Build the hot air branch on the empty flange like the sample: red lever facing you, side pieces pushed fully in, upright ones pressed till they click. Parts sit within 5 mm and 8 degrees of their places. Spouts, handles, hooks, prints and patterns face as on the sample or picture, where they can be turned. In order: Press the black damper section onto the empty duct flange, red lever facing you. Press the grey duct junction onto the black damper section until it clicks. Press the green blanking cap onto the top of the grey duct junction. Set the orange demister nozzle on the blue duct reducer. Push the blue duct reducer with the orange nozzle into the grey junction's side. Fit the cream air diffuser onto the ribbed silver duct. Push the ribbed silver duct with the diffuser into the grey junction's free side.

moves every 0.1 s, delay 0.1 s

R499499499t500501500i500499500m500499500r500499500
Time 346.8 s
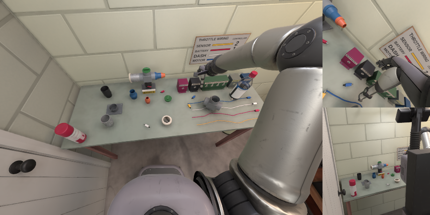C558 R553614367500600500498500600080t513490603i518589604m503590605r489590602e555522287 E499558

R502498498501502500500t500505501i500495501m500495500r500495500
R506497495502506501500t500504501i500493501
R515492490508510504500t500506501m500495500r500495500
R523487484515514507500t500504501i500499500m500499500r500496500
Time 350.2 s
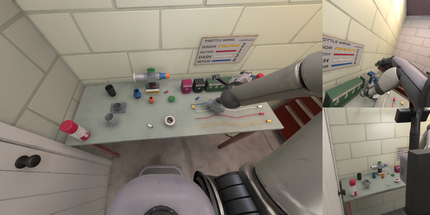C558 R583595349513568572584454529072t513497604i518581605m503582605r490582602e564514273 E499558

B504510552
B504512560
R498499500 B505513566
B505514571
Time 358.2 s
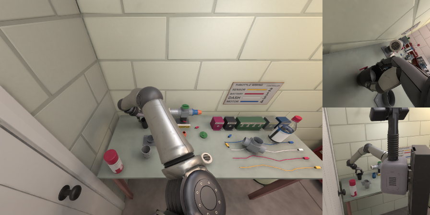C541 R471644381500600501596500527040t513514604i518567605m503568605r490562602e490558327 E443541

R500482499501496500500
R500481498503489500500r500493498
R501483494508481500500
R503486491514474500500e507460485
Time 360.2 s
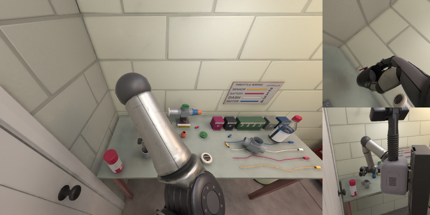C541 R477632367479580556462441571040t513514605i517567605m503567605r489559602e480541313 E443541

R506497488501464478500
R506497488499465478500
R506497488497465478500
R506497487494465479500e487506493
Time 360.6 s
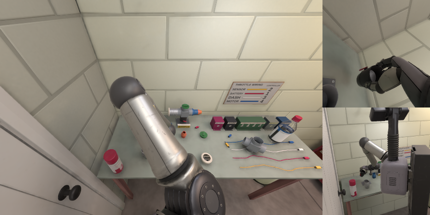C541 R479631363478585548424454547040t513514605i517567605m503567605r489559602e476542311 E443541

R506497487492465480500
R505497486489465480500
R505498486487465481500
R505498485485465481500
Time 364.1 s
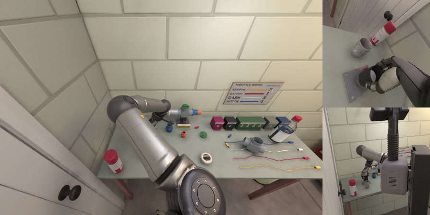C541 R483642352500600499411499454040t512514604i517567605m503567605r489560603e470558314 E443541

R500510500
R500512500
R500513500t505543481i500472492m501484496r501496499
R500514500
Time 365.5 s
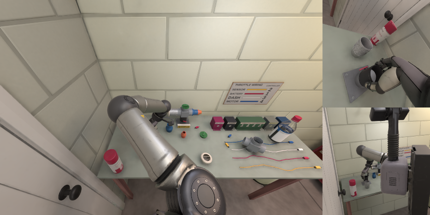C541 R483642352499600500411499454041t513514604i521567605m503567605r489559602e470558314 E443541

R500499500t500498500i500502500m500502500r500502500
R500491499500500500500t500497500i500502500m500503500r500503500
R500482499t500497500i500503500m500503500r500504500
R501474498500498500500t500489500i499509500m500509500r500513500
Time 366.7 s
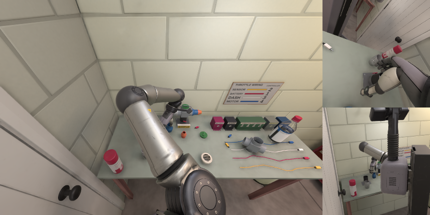C541 R509627349501600501433502426068t513499605i518580606m503580606r489579602e477552317 E443541

R584489491500473498500t500504500i500499500m500499500
R584491492500473498500t500514500i499493501m500496500
R584491492500472498500t500490499i500503499m500502500
R584492492499472499500i500503499e536514518
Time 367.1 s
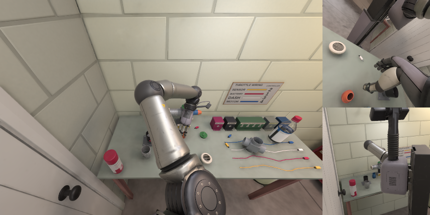C541 R537624347502600502458503409052t513511606i517575607m503577606r489579602e489551324 E443541

R585493492499471499500e538514516
R585495492499471499500
R585496492499471499500
R584498492499471499500e542519511
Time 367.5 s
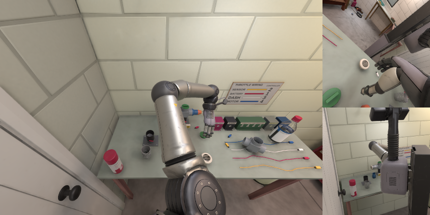C541 R568621344501600502493502400066t513500605i518579605m503579606r489579602e505555331 E443541

R584499492499471499500e542525510
R584500493499471499500
R585500493499472499500
R585502492499472500500
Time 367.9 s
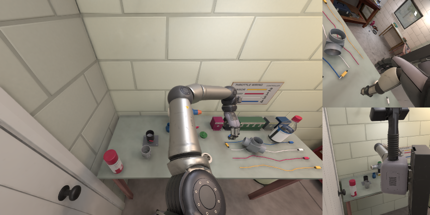C541 R595621342501600500525500403066t513500605i518579605m503579606r489579602e520562333 E443541

R584505491499473500500
R581509491500472500500
R574512492500472500500
R556513494501476500500
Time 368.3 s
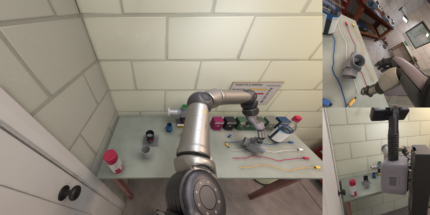C541 R621624339500600499553499415066t513500605i518579605m503579606r489579602e538568330 E443541

R536512496501481499500
R517508498501488499500
hold
R501501500
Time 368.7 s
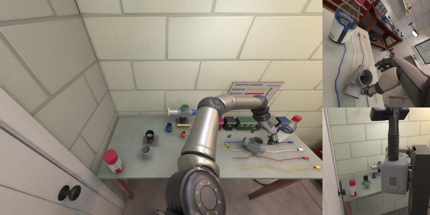C541 R631627338500600499566499425066t513500605i518579605m503579606r489579602e544570329 E443541

hold
hold
hold
R499504499
R499510499
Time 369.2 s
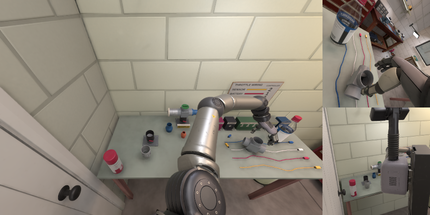C541 R631628338500600499567499426066t513500605i518579605m503579606r489579602e544570328 E443541

R499518498501500500500
R499523498t500503500i500496500m500496500r500496500
R499523498t500511500i500489500m500488500r500488500
R499519499i500489500r500488500
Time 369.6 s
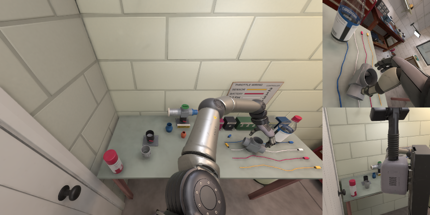C541 R631634338500600500567500426058t513503605i518574606m503575606r489575602e546571328 E443541

R499512500t500510500i500489500m500488500r500488500
Rt500509500i500488500m500488500r500489500
Rt500504499i500497499m500498499r500496500
Rt501523496i500490498m501495498
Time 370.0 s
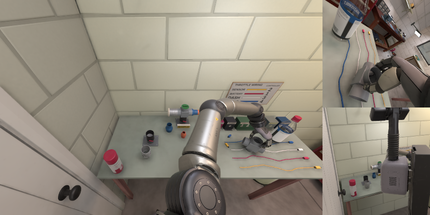C541 R631637338500600500567500426043t513509605i518565606m503565606r489561602e547572328 E443541

Rt503540487i499482495m501491496
Rt504543484i499477494m501488496
Rt504543483i499474493m500484496r500499500
Ri499473492m500482495r500496500
R499496499i499472492
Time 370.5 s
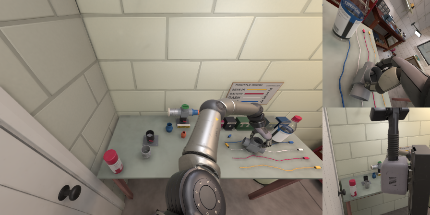C541 R631637338500600500567500426040t513513604i518566605m503567605r489562602e547572328 E443541

R499489499r501493498
R498484499500502500500
R496481500500507500500
R487481501501515499500
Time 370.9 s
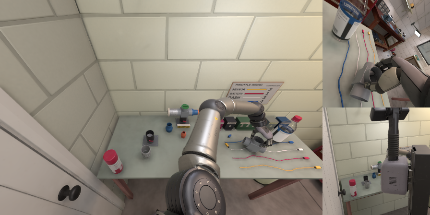C541 R631635338500600500566500425040t514512605i519565605m502566605r490559602e545572328 E443541

R474481504502524498500
R459482506503531497500e481489507
R447484508504536497500
R440486510505537497500
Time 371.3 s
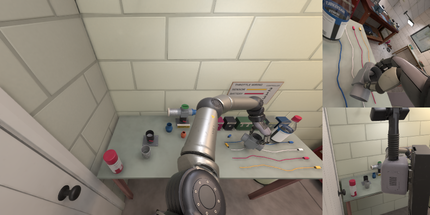C541 R623629339503600502544501410040t514512605i519565605m502566605r490559602e540569330 E443541

R437489510505537497500
R443491509505533498500
R455494507504526499500
R470496504503517499500t502543482m502483496r500496500
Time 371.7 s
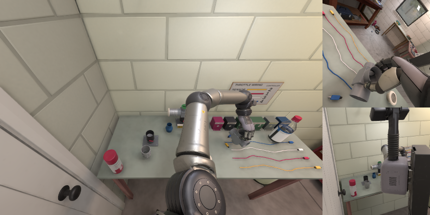C541 R604625343508599506506506400040t514512605i519565605m502566605r490559602e530565332 E443541

hold
hold
R498499500
Rm501483495r500494498
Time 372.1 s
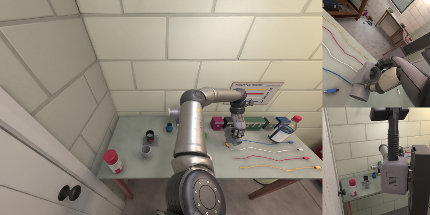C541 R599625344509599507495508400040t513512605i519565605m503566606r489559602e528565333 E443541

hold
B499500501
B495504511
B488510528
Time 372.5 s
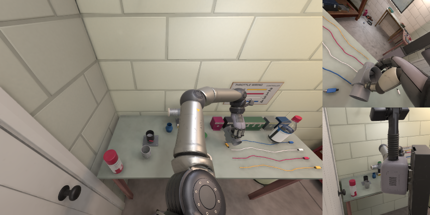C541 R599625344509599507495508400040t513512605i519565605m504566606r489558602e527565332 E443541

B480515545
B475518555
B474519557
B478517550
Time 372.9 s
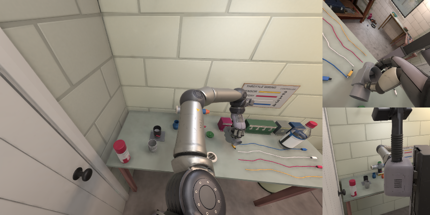C541 R599625343509599507495508400040t513512605i519565605m504566606r489558602e528564333 E443541

B485512535
R499500501 B493505516
hold
hold
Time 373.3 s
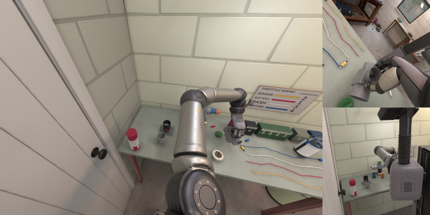C541 R599625344509599507495508400040t513512605i519565605m504566606r489558602e528565334 E443541

hold
hold
hold
hold
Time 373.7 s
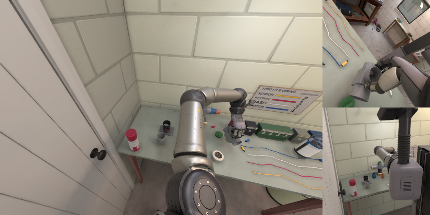C541 R599625344509599507495508400040t513512605i519565605m504566606r489558602e528565333 E443541

hold
R493497501500504500500
R485495503501510500500
R468492508502520500500
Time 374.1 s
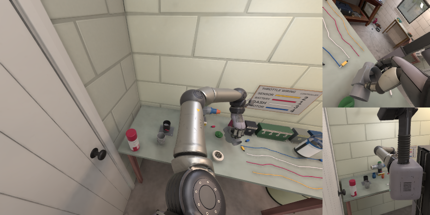C541 R598625344509599507494508400040t513512605i519565605m504566606r489558602e527565333 E443541

R453491511504528499500
R442491514505534499500
R437492515506537499500
R437493515506539500500
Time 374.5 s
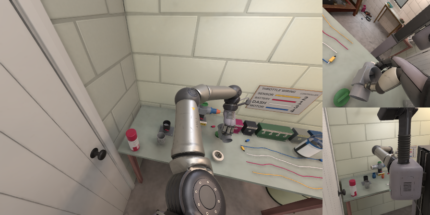C541 R583622348513599508463513408040t513512605i519565605m504566606r489558602e518561333 E443541

R438493514506539500500
R439492514506539502500e470481493
R439491515506539503500e470482492
R439490516505539505500e474475488
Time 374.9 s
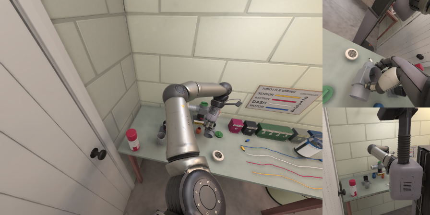C541 R563620353517598509428518433040t513512605i519565605m504566606r489558602e507556331 E443541

R439488517503539506500t504543482r502495499e476473486
R437486519502539507500e475473484
R434484520501539508500e472477483
R431484522500539509500e469481482
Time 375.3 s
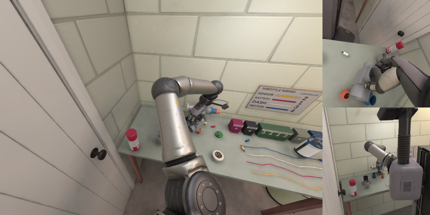C541 R546617358515599507407516467040t514512605i519565605m504566606r490559602e501549328 E443541

R430484524499539509500e468484480
R431487524498538509500
R435489523498537509500
R449495518498533508500
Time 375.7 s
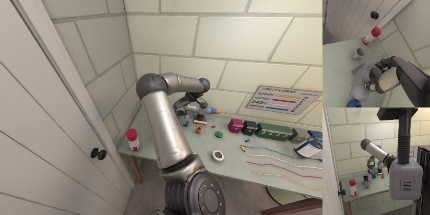C541 R520612367506600501401506515040t514512605i519565605m504566606r490559602e488543319 E443541

R465501512498527506500
R482507506499518504500
R492510502
R497508500
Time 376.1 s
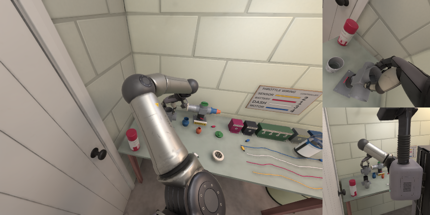C541 R509613371499600498410500543040t514512605i519565605m504566606r490559602e483543316 E443541

R499505499
hold
hold
hold
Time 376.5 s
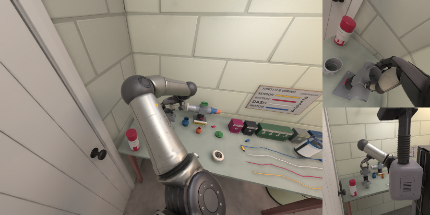C541 R508615371499600498410500544040t514512605i519565605m504566606r490559602e483543317 E443541

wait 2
R500500499
R499502499
R499504499500499499500
R499505499
R499505499
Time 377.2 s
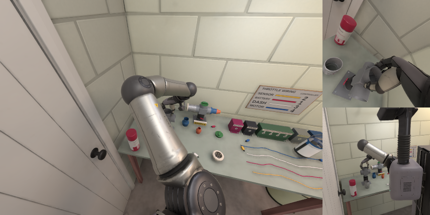C541 R508616371499600498410500543040t514512605i519565605m504566606r490559602e483544317 E443541

R499505499
R500505499
R500505499
R500505499
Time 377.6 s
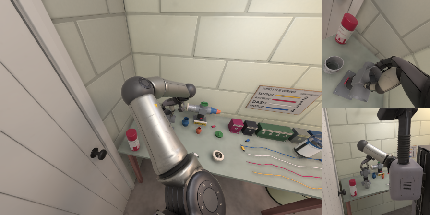C541 R508618371500600498410500543040t514512605i519565605m504566606r490559602e483545318 E443541

R500505499
R500506499
R500506499
R500505499
